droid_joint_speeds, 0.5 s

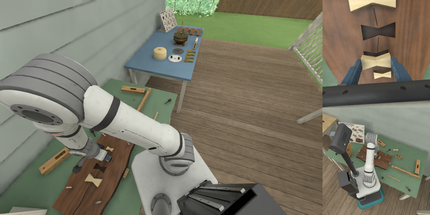R joints -60 32 127 0 20 -75, 266 357 86, 0 0 -100, 71 71 0, 59. Torso joints 535. Base. Camera -11 117 777, 52 -27 -81, -46 -89 0

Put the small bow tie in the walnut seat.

[0.01, 0.13, -0.02, 0.00, -0.10, -0.01, 0.55, 0.000, 0.000, 0.000, 0.000]
